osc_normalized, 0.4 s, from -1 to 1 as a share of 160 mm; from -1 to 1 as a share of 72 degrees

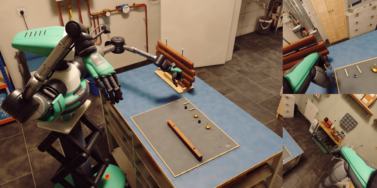R 431 -321 594, 0 0 -100, 88 -48 0, 96, tips 15 -12 123, 21 106 124, 4 106 125, -13 107 122, -28 104 102. L 552 436 148, 22 -15 -96, -58 -81 -1, 11, tips 15 -27 124, 16 -62 125, 6 -44 73, -10 -40 65, -21 -39 59. Base. Camera 769 -975 1096, -26 77 -58, 96 29 -5

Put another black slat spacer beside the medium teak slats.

[0.000, 0.000, 0.000, 0.000, 0.000, 0.000, -1.00, 0.000, 0.000, 0.000, 0.000, 0.000, 0.000, 0.000, 0.000, 0.000, 0.000, 0.000, 0.000, 0.000, 0.000, 0.000, 0.205, -0.294, -0.366, -0.033, -0.055, 0.055, 0.72, 0.000, 0.007, 0.003, -0.005, -0.031, 0.003, 0.000, 0.000, 0.000, 0.000, 0.000, 0.010, 0.002, -0.006, 0.002, 0.000, 0.000, 0.000]
